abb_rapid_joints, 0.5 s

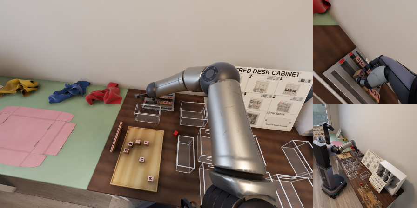R joints 115 25 30 85 71 41 -79, 620 -197 47, 3 -1 -100, 89 -46 3, 9, tips 14 25 104, 13 54 105, 6 37 53, -9 37 47. Torso joints 701. Base. Head -20 49. Camera 125 -28 611, 62 -22 -76, -34 -94 0
MoveAbsJ [114.9,25.3,29.5,84.8,70.6,41.1,-78.8], vmax, fine, tool0;
g_MoveTo 8.7;
Set_thumb [14.1,24.6,104.2];
Set_index [12.8,54.5,105.0];
Set_middle [5.6,37.5,53.2];
Set_ring [-8.5,36.6,47.1];
Set_torso [701.4];
Set_base [0.0,0.0,0.0];
Set_head [-20.0,49.0];

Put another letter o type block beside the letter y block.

MoveAbsJ [113.6,25.6,28.7,84.8,68.2,40.1,-77.3], vmax, fine, tool0;
g_MoveTo 0.0;
Set_thumb [14.9,34.0,101.9];
Set_index [14.4,45.0,102.7];
Set_middle [5.6,37.0,53.4];
Set_ring [-8.5,36.7,47.1];
Set_base [0.0,0.1,0.0];
Set_head [-19.8,49.0];
